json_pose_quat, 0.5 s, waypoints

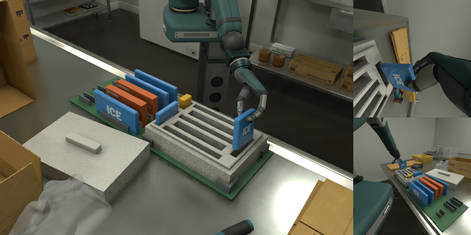R -57 746 186, 37 60 -71, -75 64 14, 12, tips 16 34 124, 21 61 125, 4 61 124. Base. Camera 203 1480 745, -7 -80 -60, -100 7 2
{"arm": {"position": [-0.057, 0.746, 0.186], "rotation": [0.313, -0.364, 0.850, 0.218], "gripper": 0.012, "thumb": [0.016, 0.034, 0.124], "index": [0.021, 0.061, 0.125], "middle": [0.004, 0.061, 0.124]}, "base": [0.000, 0.000, 0.000]}

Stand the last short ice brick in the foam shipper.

{"arm": {"position": [-0.056, 0.742, 0.173], "rotation": [0.314, -0.361, 0.850, 0.220], "gripper": 0.000, "thumb": [0.018, 0.054, 0.117], "index": [0.020, 0.048, 0.120], "middle": [0.004, 0.054, 0.122]}}
